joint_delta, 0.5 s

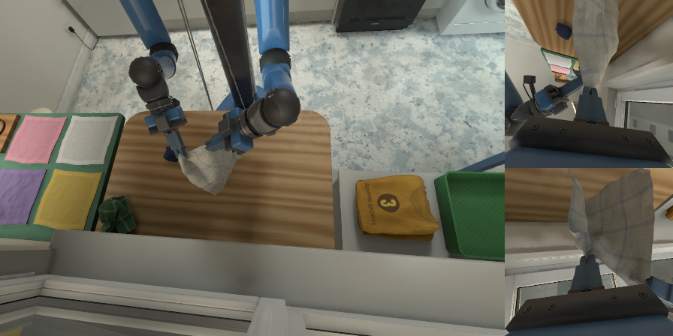R joints -21 11 120 -1 -82 2, 584 -23 447, 71 26 -65, -33 94 1, 2. L joints 6 28 101 60 -109 -55, 581 88 499, 14 -81 -58, 98 17 0, 2. Torso joints 717. Base. Camera 812 276 1028, -31 -14 -94, -8 99 -12

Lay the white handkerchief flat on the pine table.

R494491483511532483501 L499506510506496516503 B500500500
